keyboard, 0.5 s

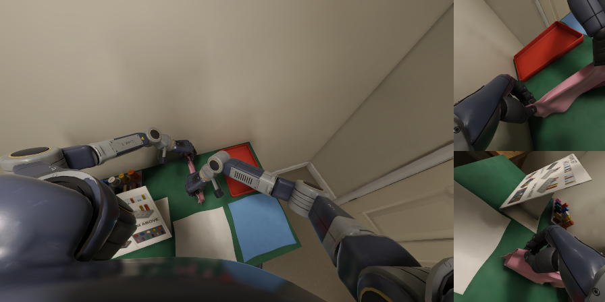R -131 682 229, 1 100 0, -97 1 -25, 0, tips 17 51 120, 22 62 126, 4 58 125, -13 53 122, -28 55 109. L -197 682 408, 0 100 0, -94 0 -34, 1, tips 16 -41 124, 22 -56 126, 4 -56 126, -12 -49 121, -28 -51 109. Base. Head 12 56. Camera 795, 0 83 56, 100 0 0

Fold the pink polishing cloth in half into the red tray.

R> d28 f21 w9 L> d28 f21 w9 x1
